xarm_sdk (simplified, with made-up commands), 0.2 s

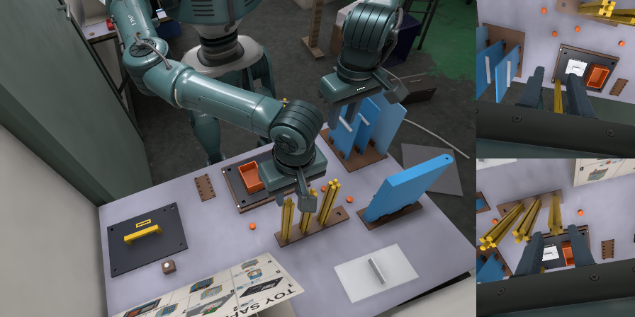R 610 -57 251, 0 0 -100, 0 -100 0, 34. L 515 110 303, 0 0 -100, 1 -100 0, 32. Base. Camera 843 -202 768, -57 13 -81, 35 93 -10
right.set_servo_cartesian([610.0, -57.3, 250.5, -180.0, 0.0, 0.2])
right.set_gripper_position(262)
left.set_servo_cartesian([515.3, 110.0, 303.3, 179.9, 0.1, 0.3])
left.set_gripper_position(243)
base.move(0.0, 0.0, 0.0)

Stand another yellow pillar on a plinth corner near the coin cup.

right.set_servo_cartesian([610.2, -57.4, 231.0, -180.0, 0.0, 0.6])
left.set_servo_cartesian([515.4, 109.9, 303.3, 179.9, 0.1, 0.3])
